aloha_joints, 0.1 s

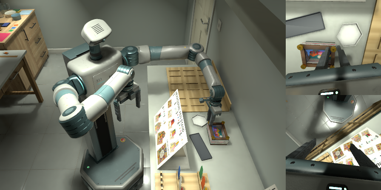R joints 113 22 -83 132 -64 87 -69, 359 -45 336, 0 0 -100, 0 100 0, 128. L joints 88 57 -102 92 88 -77 90, 619 421 81, 0 0 -100, -81 58 0, 29. Torso joints 741. Base. Camera 1036 -586 1227, -54 52 -67, 71 71 -3
[1.541, 0.997, -1.781, 1.611, 1.540, -1.336, 1.571, 0.22, 1.966, 0.387, -1.445, 2.307, -1.117, 1.525, -1.210, 1.00, 0.741, 0.000, 0.000, 0.000]

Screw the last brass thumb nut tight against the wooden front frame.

[1.556, 1.001, -1.785, 1.615, 1.550, -1.345, 2.214, 0.22, 1.976, 0.389, -1.437, 2.299, -1.102, 1.532, -1.215, 1.00, 0.735, 0.000, 0.000, 0.000]
